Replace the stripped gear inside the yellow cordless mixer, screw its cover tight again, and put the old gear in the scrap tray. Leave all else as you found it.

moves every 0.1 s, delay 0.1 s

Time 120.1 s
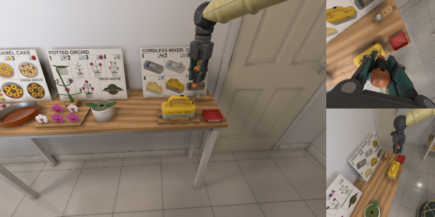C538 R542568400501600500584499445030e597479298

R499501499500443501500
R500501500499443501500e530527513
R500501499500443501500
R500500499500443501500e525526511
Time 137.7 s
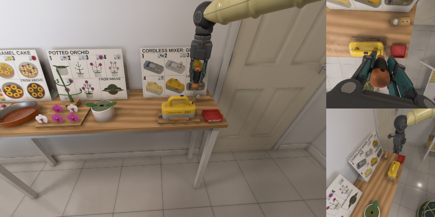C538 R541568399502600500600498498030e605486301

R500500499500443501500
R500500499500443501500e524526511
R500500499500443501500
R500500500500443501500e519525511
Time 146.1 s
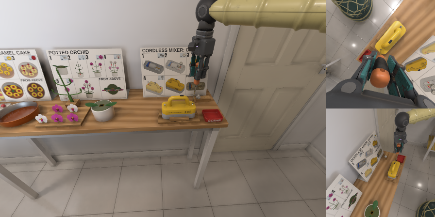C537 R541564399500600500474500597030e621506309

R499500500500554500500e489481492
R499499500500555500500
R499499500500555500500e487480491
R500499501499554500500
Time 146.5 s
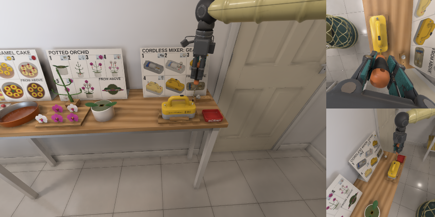C537 R541564399500600500553500585030e616497306

R500499501499555500500e483478490
R500499500500557500500e482477489
R499499499500557499500
R500499500500557500500e477477489
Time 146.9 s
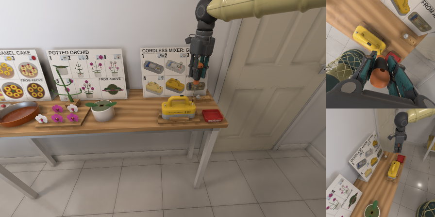C537 R541564399500600500598500518030e608487301

R499499500500559500500
R500500500500560500500e473477488
R500499500500560500500
R500499500500559500500e467478488
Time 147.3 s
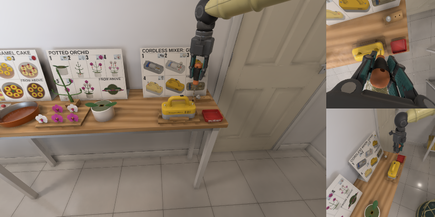C538 R541564399500600500576500435030e596477296

R500499500499560500500
R500499499499557500500e463481489
R500499500500537500500
R500500500501514500500
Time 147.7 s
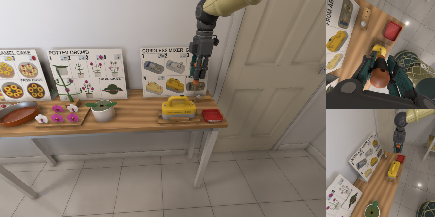C537 R542564399500600500510500400030e582470292

hold
hold
R499503499
R499506499
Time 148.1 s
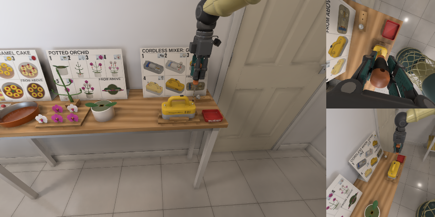C537 R542565399500600500508500400030e582470292

R500509500
R500508500500496500500
R500505500500476500500e518510507
R499501500500455500500e533517510
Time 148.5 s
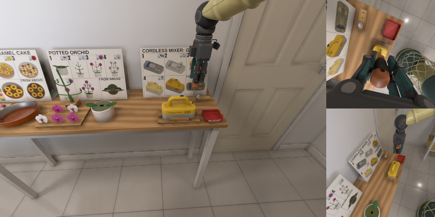C537 R542568399501600500522500403030e585471294

R500501500500444500500
R501501500500442500500e538523513
R500501500500442500500
R500501500500442501500e533526513
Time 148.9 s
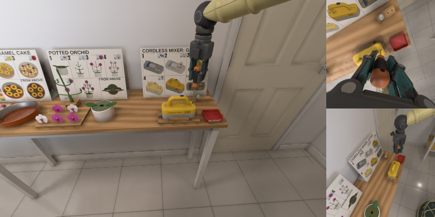C537 R542568399501600500587499452030e599480298

R500501500500441501500
R500501500500441501500e529527513
R499501499500441501500
R500501499500442501500e524526512
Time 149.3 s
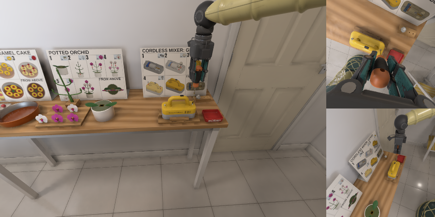C538 R541568399501600500589499546030e610490303

R500500499500443501500
R500500499500444501500e520526511
R500500499500445500500
R500500499500445500500e515524511
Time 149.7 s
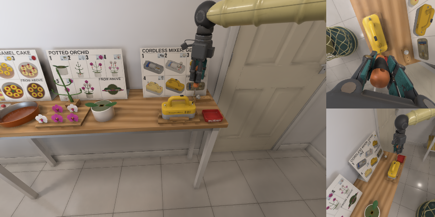C538 R541568399501600500536499593030e618500307

R500500500500445500500
R500500500499445501500e512523510
R500500500500445500500
R500500499500445500500e509521509
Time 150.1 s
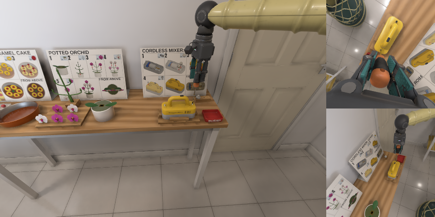C538 R541568399500600500456500590030e623509311

R500500499500445500500
R500501500500446500500e507519508
R500500500500447500500
R500500500500447500500e505517507
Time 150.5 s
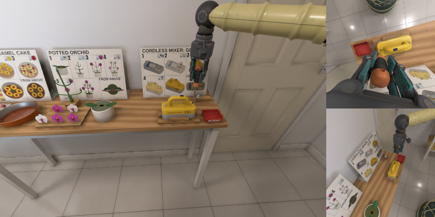C538 R541568399500600500405500530030e626517314

R500500500500454500500
R500500500500474500500
hold
hold
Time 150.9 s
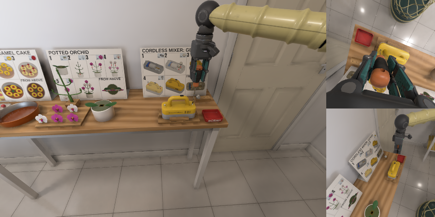C537 R542568399500600500401500487030e627520315

R499496500
R499492500500500500500
R499490500e499499500
R500490499
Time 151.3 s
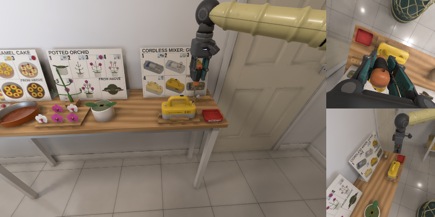C537 R541565399500600500401500487030e627520315

R499487500500504500500
R496479501500511500500
R490467503500525500500e484479499
R483461507500538500500e475473500
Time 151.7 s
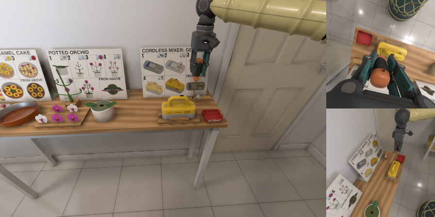C538 R540556400500600500400500507030e623515315

R471474512500545500500e465474506
R461494517500546499500e458480512
R456511520500546499500e456487515
R456519520500547500500e457491515
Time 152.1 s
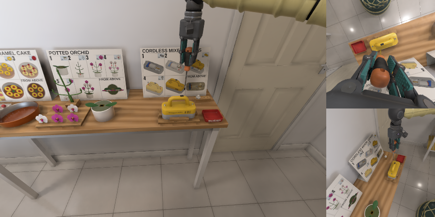C538 R525551407501600499427501568030e606506319

R457522519500547501500e458493515
R456522519501547501500e456495515
R455523519501546500500e454497514
R456523519500546500500e452499513
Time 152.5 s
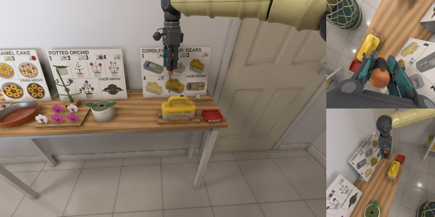C538 R507561415501600499488501599030e587504326

R456523519500547500500e451502513
R456523519501547500500
R456523519501547500500
R456522519500547500500e448510510
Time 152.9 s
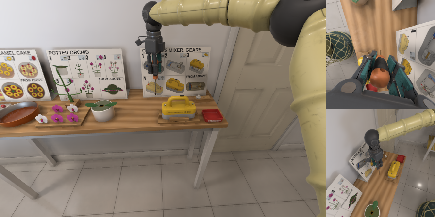C538 R488570424501600499555500584030e564505332

R456523519500547500500e448516510
R458524519501545500500
R464524515501538500500
R473522511501529500500
